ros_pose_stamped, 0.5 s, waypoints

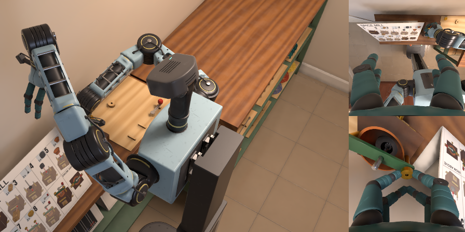R 461 44 169, 27 16 -95, -52 86 0, 17, tips 18 -17 130, 19 17 130, -19 5 126, -19 -5 126. L 376 213 583, 0 0 -100, 0 -100 0, 112, tips 19 66 131, 19 -66 131, -19 -66 131, -19 66 131. Base. Camera -318 835 1572, 27 -59 -76, -85 -51 9
right_pose: {position: {x: 0.4609, y: 0.0438, z: 0.1695}, orientation: {x: -0.264, y: 0.951, z: 0.043, w: 0.152}}
right_gripper: {position: 0.0174}
right_thumb: {thumb_x: 0.0184, thumb_y: -0.0167, thumb_z: 0.1298}
right_index: {index_x: 0.0186, index_y: 0.0169, index_z: 0.1305}
right_middle: {middle_x: -0.0186, middle_y: 0.0048, middle_z: 0.1260}
right_ring: {ring_x: -0.0186, ring_y: -0.0053, ring_z: 0.1261}
left_pose: {position: {x: 0.3763, y: 0.2127, z: 0.5831}, orientation: {x: 1.000, y: 0.001, z: 0.000, w: 0.001}}
left_gripper: {position: 0.1117}
left_thumb: {thumb_x: 0.0186, thumb_y: 0.0661, thumb_z: 0.1310}
left_index: {index_x: 0.0186, index_y: -0.0661, index_z: 0.1310}
left_middle: {middle_x: -0.0186, middle_y: -0.0661, middle_z: 0.1310}
left_ring: {ring_x: -0.0186, ring_y: 0.0661, ring_z: 0.1310}
base: {forward: 0.0000, left: 0.0000, turn_left: 0.000}

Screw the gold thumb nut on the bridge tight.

right_pose: {position: {x: 0.4621, y: 0.0379, z: 0.1704}, orientation: {x: -0.039, y: 0.987, z: 0.007, w: 0.157}}
right_gripper: {position: 0.0028}
right_thumb: {thumb_x: 0.0185, thumb_y: 0.0057, thumb_z: 0.1191}
right_index: {index_x: 0.0186, index_y: -0.0183, index_z: 0.1096}
right_middle: {middle_x: -0.0186, middle_y: -0.0154, middle_z: 0.1124}
right_ring: {ring_x: -0.0186, ring_y: 0.0157, ring_z: 0.1121}
left_pose: {position: {x: 0.3759, y: 0.2122, z: 0.5833}, orientation: {x: 1.000, y: 0.001, z: -0.001, w: 0.001}}
base: {forward: 0.0000, left: -0.0001, turn_left: 0.000}
